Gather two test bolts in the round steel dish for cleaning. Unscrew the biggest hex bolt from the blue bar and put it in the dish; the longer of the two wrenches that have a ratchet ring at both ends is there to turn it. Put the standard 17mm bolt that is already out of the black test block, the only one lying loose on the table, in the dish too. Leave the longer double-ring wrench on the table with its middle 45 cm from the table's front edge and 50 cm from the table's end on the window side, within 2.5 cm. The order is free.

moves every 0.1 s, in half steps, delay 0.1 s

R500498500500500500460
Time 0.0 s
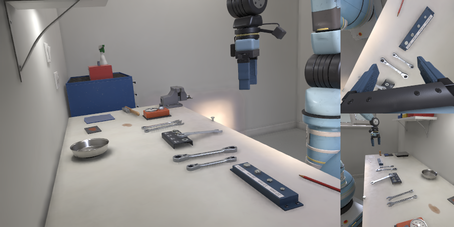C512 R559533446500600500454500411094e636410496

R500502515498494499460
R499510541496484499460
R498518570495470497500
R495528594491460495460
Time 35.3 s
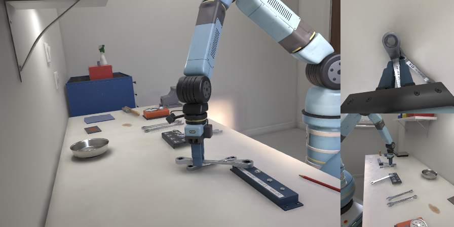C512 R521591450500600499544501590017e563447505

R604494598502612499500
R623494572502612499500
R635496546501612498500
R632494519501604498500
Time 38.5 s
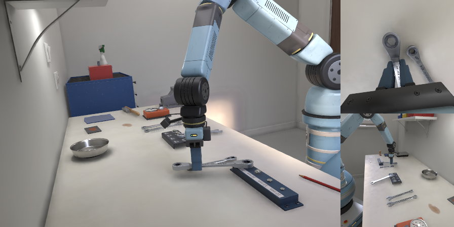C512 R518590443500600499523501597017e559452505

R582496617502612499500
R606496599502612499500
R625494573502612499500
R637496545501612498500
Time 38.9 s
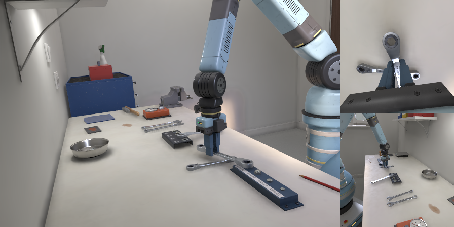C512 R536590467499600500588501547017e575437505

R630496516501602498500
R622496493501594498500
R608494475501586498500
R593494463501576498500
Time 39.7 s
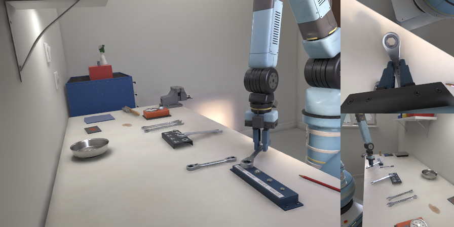C512 R574590465500600500583500443017e599424481

hold
hold
R471496517500472500500
R435498532500442500500e463510546
R408496533500422500500
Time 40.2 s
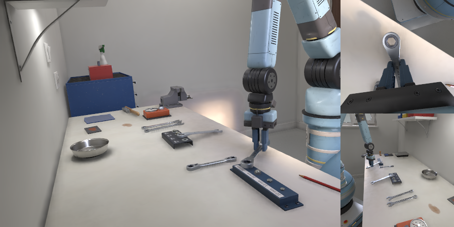C512 R572590466500600500586500450017e597425484

R397496520501416502500
R381498503499406502500
R371498480499396502500
R367498454500388500500
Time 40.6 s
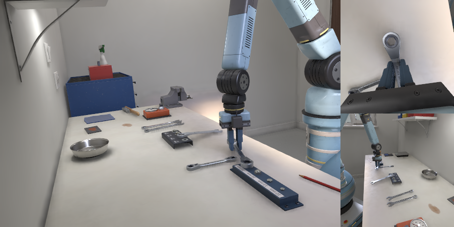C512 R550590471500600500600500510017e585430498

R379496426499386502500
R396496402499384502500
R418496381499384502500
R445498367500384500500e431572479
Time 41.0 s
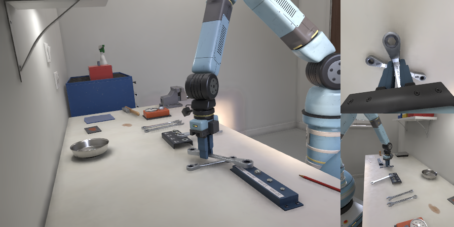C512 R524590457500600501560499580017e568443507

R474498356500382500500e441568466
R506496355499382502500e452562456
R536496358498382501500e462554450
R558496377498390499500e474542452
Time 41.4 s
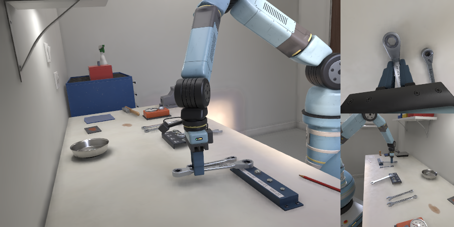C512 R518590427500600501480499598017e555457501

R569496407500406500500
R544498452500446500500
R495498509500506500500
R453498560500558500500
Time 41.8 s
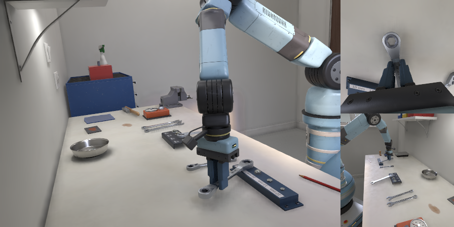C512 R528590408500600500426500568017e551463493

R440498602500592500500
R453498630502608501500
R476498643502612501500
R507496645502612501500
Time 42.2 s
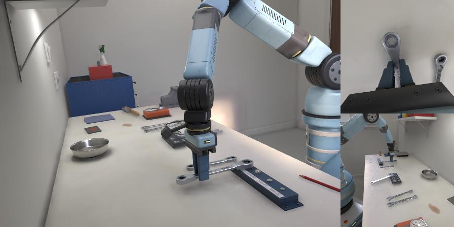C512 R518590427500600499479501598017e555458501

R537496640502612501500
R567494628504612501500
R592496612502612501500
R615494589502612501500
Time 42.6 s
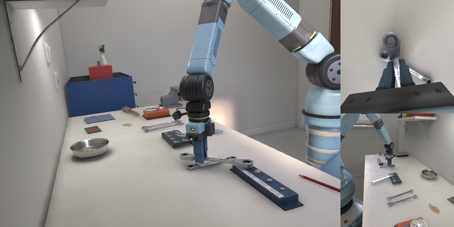C512 R524590456500600500559501580017e568443508

R630494564502612499500
R636496534501608498500
R627496507501598498500
R616496485501590498500
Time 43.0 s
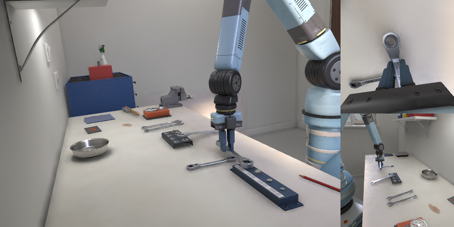C512 R550590471499600500600501510017e585430499

R601494471501580498500
R583494462501568498500
R527496484501522498500
R463500515498466499500
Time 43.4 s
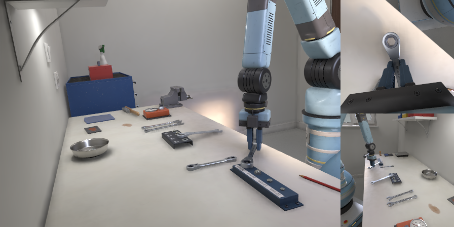C512 R571590466500600501587501451017e597424484

R419498530498430499500e447518567
R398498524500416500500e442524569
R386498509500408500500e437532566
R371498486500396500500e429544566
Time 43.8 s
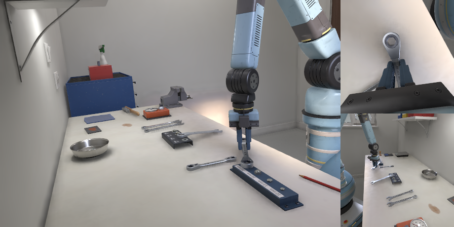C512 R558590471500600501599500488017e589427494

R364496457499386502500e420554557
R372496430499382502500e418564542
R391496406499384502500e419570524
R413498384500382500500e422574504
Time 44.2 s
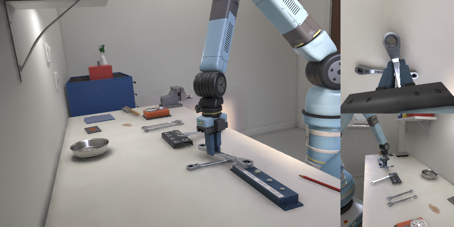C512 R531590463500600501578499562017e573438507

R438498367500382500500e427574487
R467498359498382499500e437572473
R500498355498382499500
R530498357500382500500
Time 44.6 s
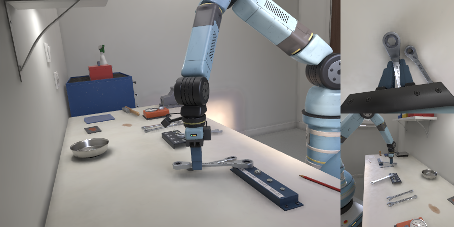C512 R517590437501600501505499600017e558454505

R555494372499386502500
R564496401498404499500
R559496435498428499500
R535496468500460500500
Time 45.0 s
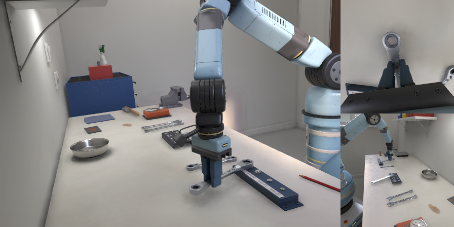C512 R526590410500600500433499574017e551463494

hold
hold
R474496526500526500500
R449496559500558500500
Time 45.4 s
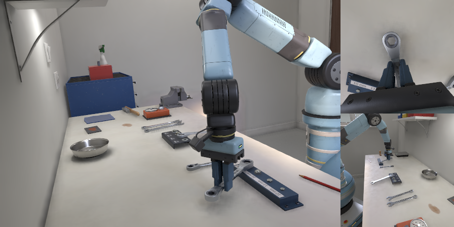C512 R530590406500600500422500562017e551464493

R436496593500586500500
R445498620502602501500
R465498638502610501500
R494496645502612501500
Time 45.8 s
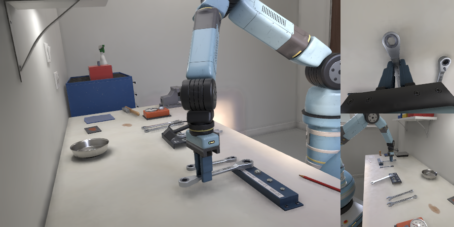C512 R519590424500600499470500595017e554459501

R525496645502614501500
R555494635502614501500
R582496619502612499500
R606494599502612499500
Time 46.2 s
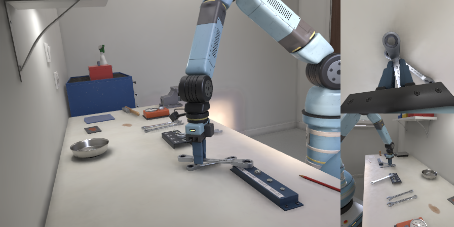C512 R522590454499600500553501585017e566444508

R623496574501612498500
R635496546500610500500
R630496518501602498500
R619494495501592498500
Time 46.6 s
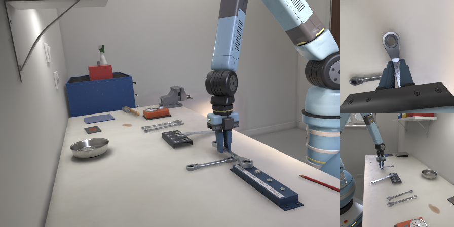C512 R547591470499600500598501517017e583431501

R603496478501582498500
R592494465501576498500
R552496475500544500500
R488496505500488500500
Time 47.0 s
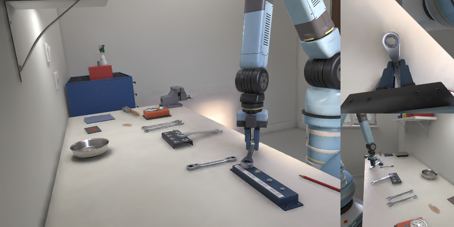C512 R570590467500600501589501455017e596425486

R435498528499442498500e455514558
R405496528499420498500e442522576
R390496516500412500500e440528571
R379496496499402502500e432538569
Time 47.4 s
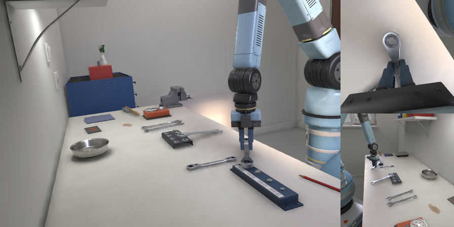C512 R560590470501600501598499482017e590427494

R369498471498392501500e423550562
R370498442498386501500e419562549
R384496417499384502500
R404496394499384502500
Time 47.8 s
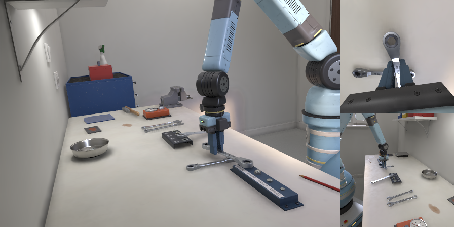C512 R533590465501600500583499556017e574437507

R428496375499382502500
R456496362499382502500
R485496355499382502500
R519498354500380500500
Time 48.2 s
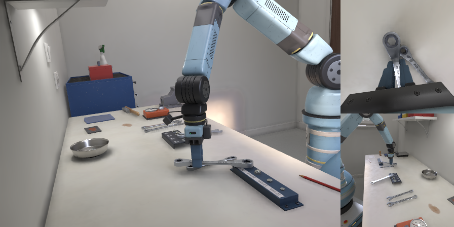C512 R517590440500600500514500599017e559452507

R547498364500382500500
R563498389500396500500
R565498420500416500500
R523498475500470500500
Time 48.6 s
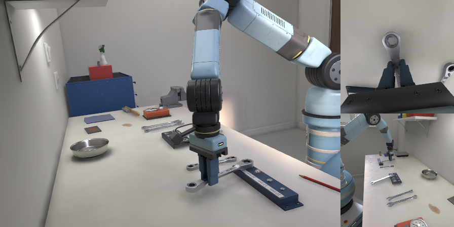C512 R525590412500600500438500578017e551464496

R475498531500528500500
R443498580498574499500
R443498613500598500500
R459498636502610501500
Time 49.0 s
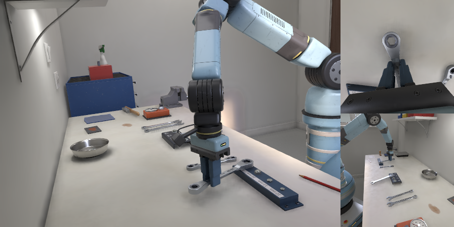C512 R522590416501600499448501585017e551463499

R488498644502612501500
R519496644502612501500
R549494635504612501500
R577492622504612501500
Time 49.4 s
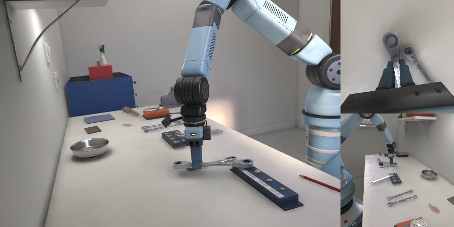C512 R518590445500600499529501596017e561450509

R601494604502612499500
R621496580501614498500
R635498553501612498500
R633496523501604498500
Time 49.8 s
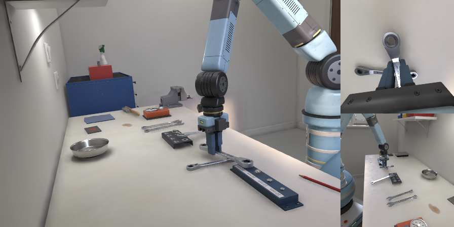C512 R538590468499600499591501541017e578434506

R621496497501594498500
R609496480501586498500
R594494467501576498500
R572494463501562498500
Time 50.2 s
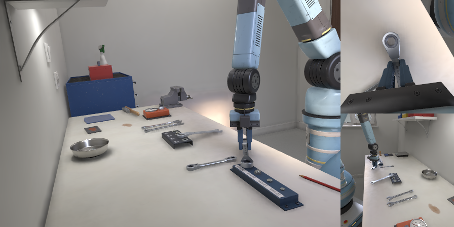C512 R564590469499600500595501470017e592426491

R540496475500534500500
hold
hold
R468496518499470498500
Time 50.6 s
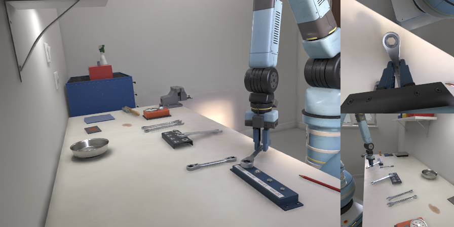C512 R574590465499600501582501443017e599424482

R433496532500440500500
R408496533500422500500e449518567
R397496522500416500500e446524564
R382498506498406499500e436534570
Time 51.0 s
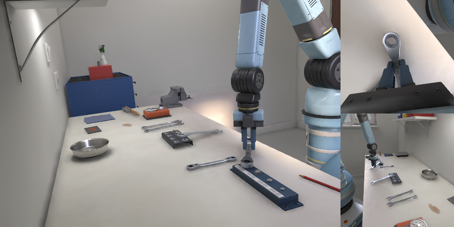C512 R562590470500600501597500476017e591426493

R372496482499396502500e426546567
R369498455499388502500e421558555
R377496426499384502500
R396496402499384502500
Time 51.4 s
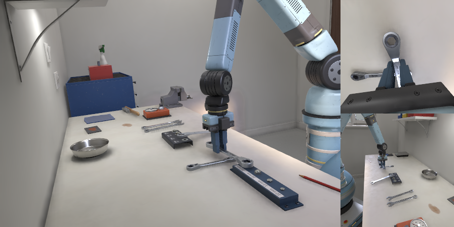C512 R536590466501600500587499548017e576436507

R418496383499384502500
R445500365498382499500
R474500356498382499500
R506496355499382502500
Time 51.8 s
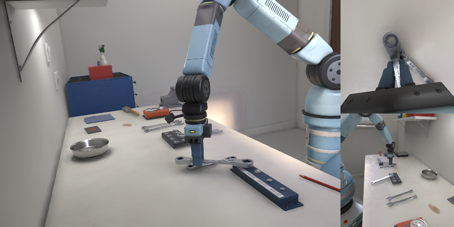C512 R518590443501600500521499598017e559452508

R535496360499382502500
R557496379499390502500
R566498408500408500500
R544496452500446500500
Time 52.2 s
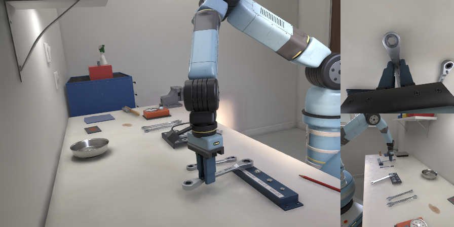C512 R523590414500600500443500582017e551463498

R496498507500504500500
R452498562498558499500
R439498604500592500500
R451498628502606501500
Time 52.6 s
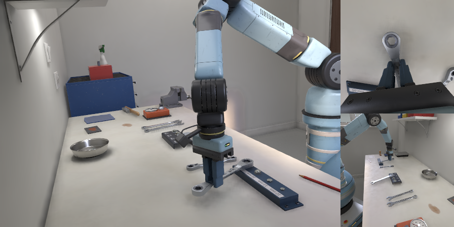C512 R524590413500600500442501581017e550464498

R478496643502612501500
R508496647502614501500
R537494640502612501500
R565496627502610501500
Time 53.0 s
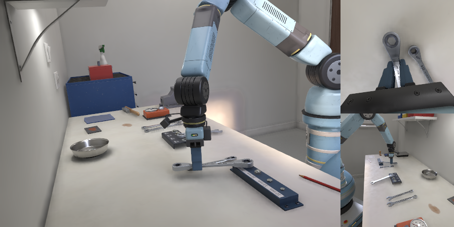C512 R518590442500600499521501598017e559452509

R592496612502612499500
R615496589502612499500
R630494564502612499500
R636494534502608499500
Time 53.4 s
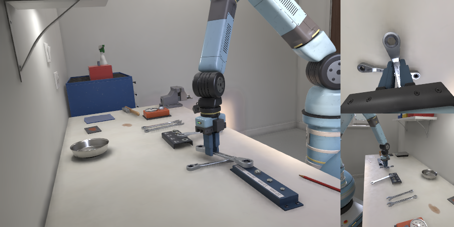C512 R536590466499600499587501549017e576436508

R624496508501596498500
R614496485501588498500
R601496471501580498500
R585494463501570498500
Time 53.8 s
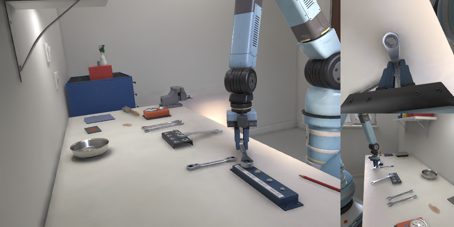C512 R562590470499600500597501476017e591426493

R529494485501522498500
R465496515500466500500
R419500530498430499500
R400498525498418499500e441524573
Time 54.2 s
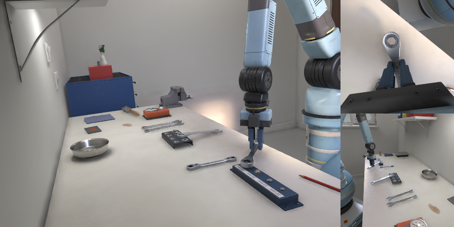C512 R568590468500600501591501459017e595425488

R390496510500410500500
R377496488500400500500
R369498463500390500500
R373500435498384499500
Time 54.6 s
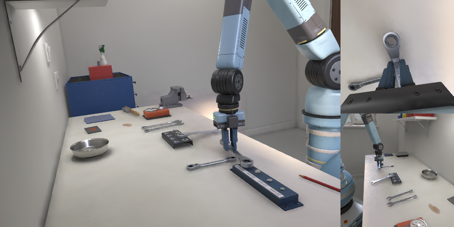C512 R545590470501600501597499523017e582431504

R388496408499382502500
R410494387499382502500
R438494369499382502500
R465498360498382499500
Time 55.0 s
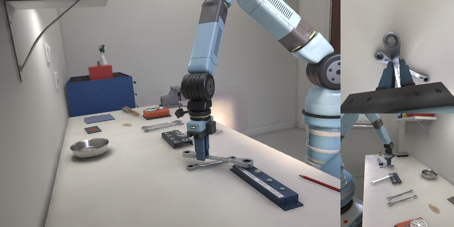C512 R521590452500600501547499588017e564447510

R495498356498382499500
R526498358500382500500
R554498369500384500500
R565498397500400500500
